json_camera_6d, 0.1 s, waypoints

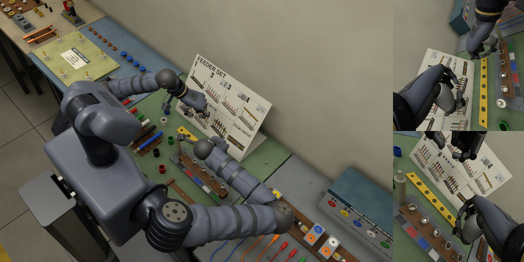R 65 96 1294, 0 59 81, 49 -70 51, 1, tips 18 35 106, 18 57 107, 6 44 65, -10 43 57, -22 42 52. L -1 -56 1306, 2 50 86, -98 -16 12, 9, tips 17 -30 106, 18 -64 108, 6 -43 74, -10 -40 66, -22 -39 59. Base. Camera 2027, 0 -60 -80
{"right": {"position": [0.065, 0.096, 1.294], "rotation": [-0.870, -0.395, 0.296, 0.494, -0.702, 0.514], "gripper": 0.001, "thumb": [0.018, 0.035, 0.106], "index": [0.018, 0.057, 0.107], "middle": [0.006, 0.044, 0.065], "ring": [-0.010, 0.043, 0.057], "little": [-0.022, 0.042, 0.052]}, "left": {"position": [-0.001, -0.056, 1.306], "rotation": [-0.197, 0.849, -0.490, -0.980, -0.161, 0.116], "gripper": 0.009, "thumb": [0.017, -0.030, 0.106], "index": [0.018, -0.064, 0.108], "middle": [0.006, -0.043, 0.074], "ring": [-0.010, -0.040, 0.066], "little": [-0.022, -0.039, 0.059]}, "base": [0.000, 0.000, 0.000]}

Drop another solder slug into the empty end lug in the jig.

{"right": {"position": [-0.026, 0.077, 1.325], "rotation": [-0.867, -0.397, 0.300, 0.498, -0.697, 0.516], "gripper": 0.000, "thumb": [0.018, 0.037, 0.104], "index": [0.019, 0.054, 0.106], "middle": [0.006, 0.043, 0.066], "ring": [-0.010, 0.042, 0.057], "little": [-0.022, 0.042, 0.052]}, "left": {"position": [-0.001, -0.055, 1.306], "rotation": [-0.200, 0.849, -0.490, -0.980, -0.163, 0.118], "gripper": 0.010, "thumb": [0.017, -0.030, 0.106], "index": [0.017, -0.064, 0.108], "middle": [0.006, -0.044, 0.074], "ring": [-0.010, -0.040, 0.066], "little": [-0.021, -0.039, 0.059]}, "base": [0.000, 0.000, 0.000]}
